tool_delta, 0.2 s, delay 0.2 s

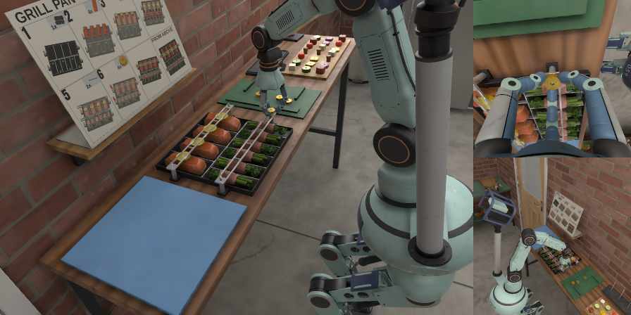R 56 623 1039, 0 100 0, 45 0 -89, 24, tips 0 -20 147, 18 11 147, -17 10 147. Base. Camera 692, -6 62 78, 100 10 0

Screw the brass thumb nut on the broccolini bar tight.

R501501500500500507483t500512494i486492493m512493494 B500500500
